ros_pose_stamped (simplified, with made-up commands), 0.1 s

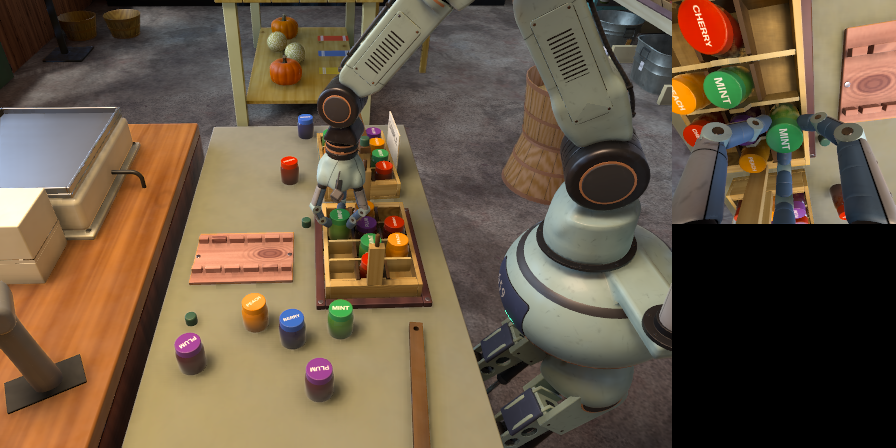R 389 -113 79, 0 1 -100, 79 -61 0, 34, tips 0 -24 146, 22 13 146, -22 13 146. Base. Camera 436 700 715, -4 -78 -63, -100 4 1
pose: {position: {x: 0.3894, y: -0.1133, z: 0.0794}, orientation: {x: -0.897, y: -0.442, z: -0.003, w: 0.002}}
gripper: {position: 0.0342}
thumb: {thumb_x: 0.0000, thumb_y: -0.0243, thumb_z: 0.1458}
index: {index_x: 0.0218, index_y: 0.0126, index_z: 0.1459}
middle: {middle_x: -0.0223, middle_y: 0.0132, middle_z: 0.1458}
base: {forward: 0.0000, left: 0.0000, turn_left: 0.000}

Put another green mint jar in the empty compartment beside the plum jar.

pose: {position: {x: 0.3891, y: -0.1132, z: 0.0668}, orientation: {x: -0.897, y: -0.442, z: -0.004, w: 0.001}}
gripper: {position: 0.0195}
thumb: {thumb_x: 0.0000, thumb_y: -0.0073, thumb_z: 0.1379}
index: {index_x: -0.0006, index_y: -0.0004, index_z: 0.1337}
middle: {middle_x: -0.0001, middle_y: -0.0006, middle_z: 0.1338}
base: {forward: 0.0001, left: -0.0001, turn_left: 0.000}
